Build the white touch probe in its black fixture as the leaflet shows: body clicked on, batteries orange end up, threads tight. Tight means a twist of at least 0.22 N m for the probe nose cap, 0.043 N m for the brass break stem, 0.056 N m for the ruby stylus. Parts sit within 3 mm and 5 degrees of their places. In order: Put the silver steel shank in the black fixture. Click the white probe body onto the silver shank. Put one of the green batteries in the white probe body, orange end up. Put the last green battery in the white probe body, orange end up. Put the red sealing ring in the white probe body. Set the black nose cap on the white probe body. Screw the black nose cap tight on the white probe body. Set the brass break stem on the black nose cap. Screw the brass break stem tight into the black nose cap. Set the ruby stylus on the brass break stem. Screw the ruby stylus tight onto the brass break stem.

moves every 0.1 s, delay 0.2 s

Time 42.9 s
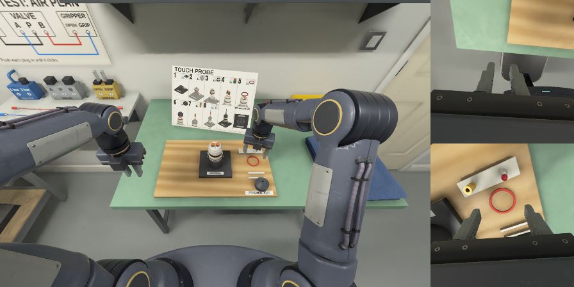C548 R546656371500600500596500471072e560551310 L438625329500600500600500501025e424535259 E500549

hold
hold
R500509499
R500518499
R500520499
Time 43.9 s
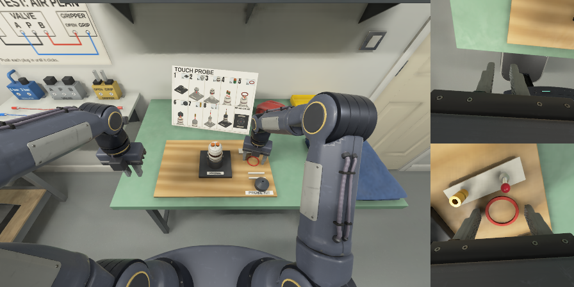C548 R546667371500600500596500472072e559555315 L438625329500600500600500501025e424535259 E500549

R500499499501500500460
R500499499500500500460
R500499499500500500460
R500500499500500500460
R500499499500500500490
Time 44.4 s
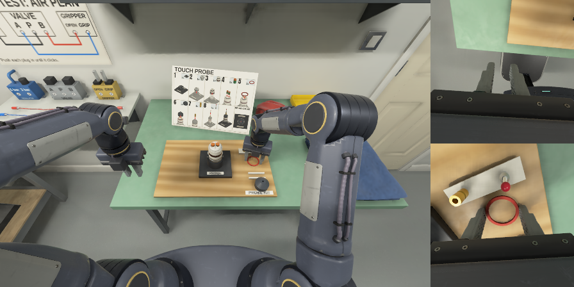C548 R546667371500600500596500472054e559555315 L438625329500600500600500501025e424535259 E500549

R500499499500500500490
R500499500500500500490
hold
R501500499
hold
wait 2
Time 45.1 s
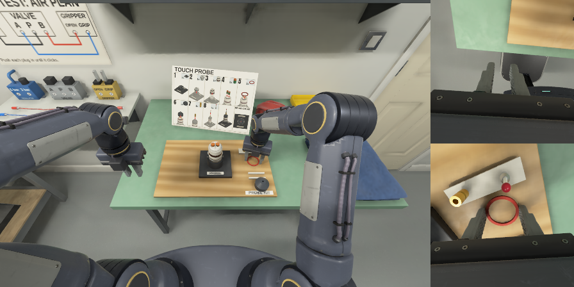C548 R546667371500600500596500472054e559555315 L438625329500600500600500501025e424535259 E500549

R500489499
R498476499
R494461499
R489452498
R481449497
R473452496
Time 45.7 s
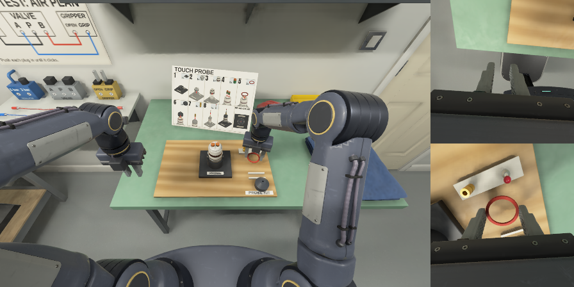C548 R545658371500600500596500472054e559551310 L438625329500600500600500501025e424535259 E500549

R466458495
R461462495
R457465495
R454468494
R452477494
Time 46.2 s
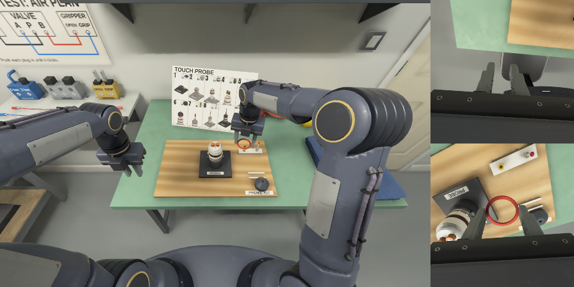C548 R529633370500600500596500472054e554544302 L438625329500600500600500501025e424535259 E500549

R453488494
R463506495
R478522496
R492524498
R498516499
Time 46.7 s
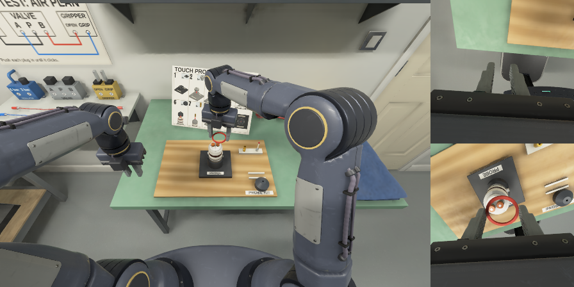C548 R506624367501600500596499472054e543545302 L438625329500600500600500501025e424535259 E500549

hold
R501501499
hold
hold
hold
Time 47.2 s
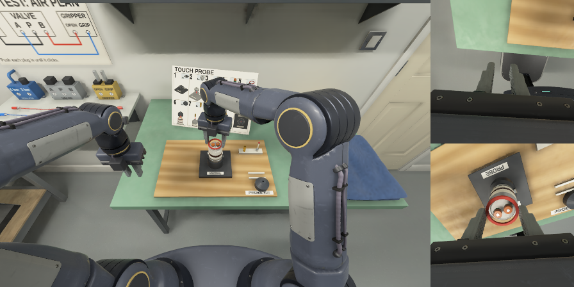C548 R503632367500600500596500472054e541546304 L438625329500600500600500501025e424535259 E500549

R502500498
R502502498
R501503499
R501504499
R501504499
R501504499
R501504499
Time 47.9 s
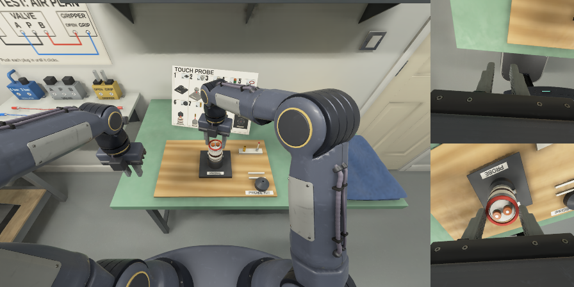C548 R503633367500600500596500472054e541547304 L438625329500600500600500501025e424535259 E500549

R501504499
R500503499
R500502499
hold
R501500499
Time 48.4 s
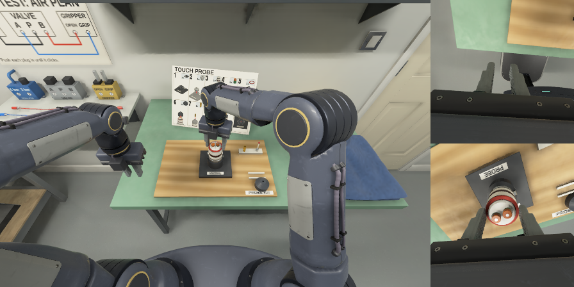C548 R503636367500600500596500472054e541547305 L438625329500600500600500501025e424535259 E500549

hold
hold
R501499499500500500514
R501499499500500500512
hold
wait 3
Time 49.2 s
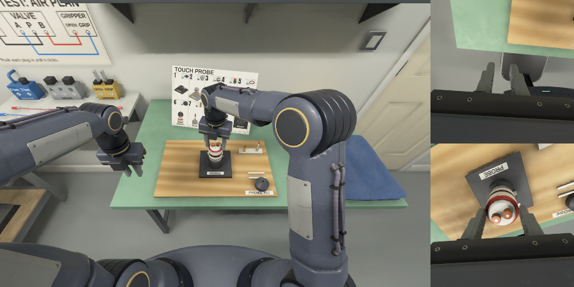C548 R503636367500600500596500472062e541547305 L438625329500600500600500501025e424535259 E500549

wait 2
R501489499
R502478498
R509468494500498501500
R518466489500494500500
R531482482500490500500 L501499499
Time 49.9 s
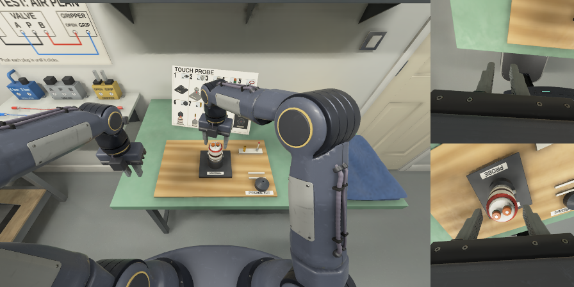C548 R504632367500600500596500472066e541546303 L438626329500600500600500501025e424535259 E500549

R540506477500486500507
R544520477500484500500
R541525477500484500500
R541528477500484500500
R539528477500484500500
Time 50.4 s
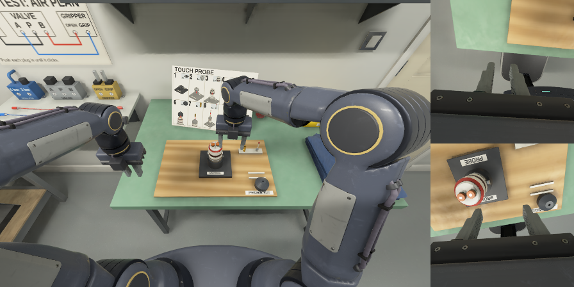C548 R520628358500600500600500492066e555539294 L438625329500600500600500501025e424535259 E500549

R539528478500484500500
R539529478500484500500
R535528480500487500500
R529525483500491499500
R519521488500495499500
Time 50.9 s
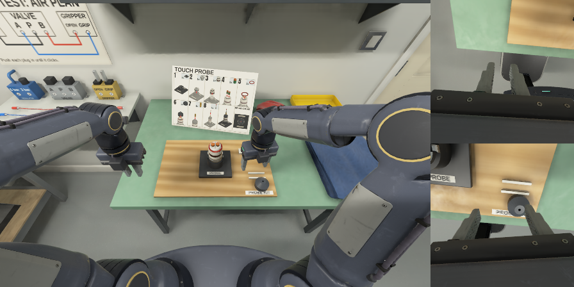C548 R541644346499600500598501522073e567538288 L438625329500600500600500501025e424535259 E500549

R511515493
R504507497
hold
hold
R501507499
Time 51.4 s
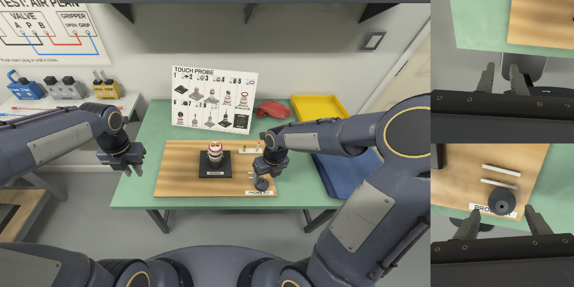C548 R550654341500600500595500531073e570539289 L438625329500600500600500501025e424535259 E500549

R501516499
R500523499
R500524499
R500520499
R500512500
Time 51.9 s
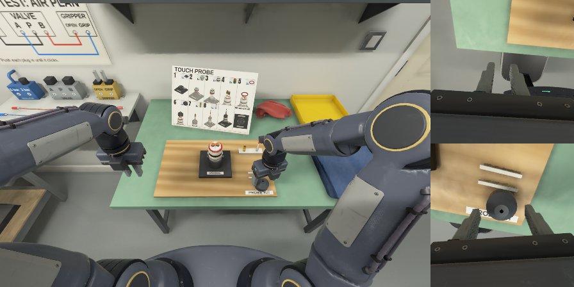C548 R550660341500600500595500530073e569541294 L438625329500600500600500501025e424535259 E500549

R500505499
R500502499
hold
R500499499500500500460
R500499499500500500460
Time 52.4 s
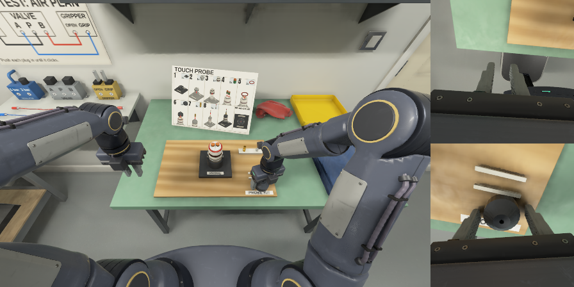C548 R550666341500600500595500530073e568544299 L438625329500600500600500501025e424535259 E500549

R500499499500500500460
R500499499500500500460
R500499500500500500460
R500499500500500500490
R500499499500500500490
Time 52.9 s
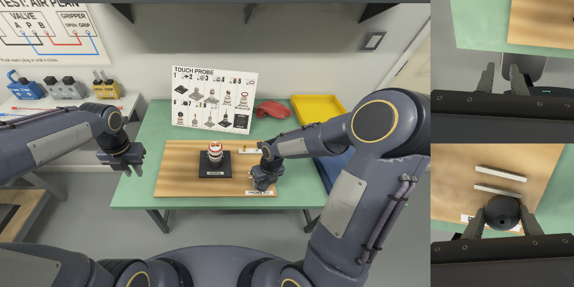C548 R550666341500600500595500530055e568543299 L438625329500600500600500501025e424535259 E500549

R500499499500500500490
hold
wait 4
R500490499
R499479499501496500500
R496469501501483501500
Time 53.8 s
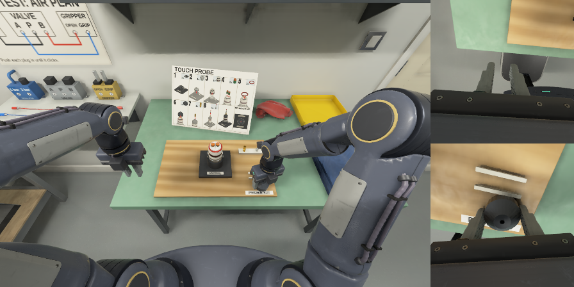C548 R550666341500600499595500530055e568544299 L438625329500600500600500501025e424535259 E500549

R494463503500469500500
R491462505500458500500
R487466506500453500500
R484469508500451500500
R481472510500451500500
